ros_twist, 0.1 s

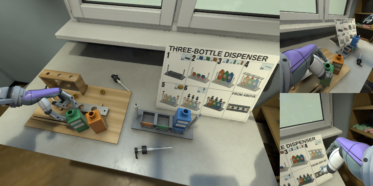R 408 -449 243, 45 45 -78, 71 -70 0, 31, tips 15 15 124, 15 78 125, 6 43 74, -10 40 66. L 355 275 146, -29 -51 -81, -88 48 1, 24, tips 15 -19 125, 15 -74 125, 7 -43 74, -10 -40 66. Base. Head 3 54. Camera 148 4 572, 58 3 -81, 5 -100 0

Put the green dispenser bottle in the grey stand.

right_twist: {linear: {x: 0.000, y: 0.000, z: 0.000}, angular: {x: 0.00, y: 0.00, z: 0.00}}
right_gripper: {position: 0.030}
right_thumb: {thumb_x: 0.000, thumb_y: 0.000, thumb_z: 0.000}
right_index: {index_x: 0.000, index_y: 0.000, index_z: 0.000}
right_middle: {middle_x: 0.000, middle_y: 0.000, middle_z: 0.000}
right_ring: {ring_x: 0.000, ring_y: 0.000, ring_z: 0.000}
left_twist: {linear: {x: 0.001, y: -0.003, z: -0.014}, angular: {x: 0.00, y: 0.00, z: 0.00}}
left_gripper: {position: 0.024}
left_thumb: {thumb_x: 0.000, thumb_y: 0.000, thumb_z: 0.000}
left_index: {index_x: 0.000, index_y: 0.000, index_z: 0.000}
left_middle: {middle_x: 0.000, middle_y: 0.000, middle_z: 0.000}
left_ring: {ring_x: 0.000, ring_y: 0.000, ring_z: 0.000}
cmd_vel: {linear: {x: 0.000, y: 0.000}, angular: {z: 0.00}}
head: {pan: 0.00, tilt: 0.00}
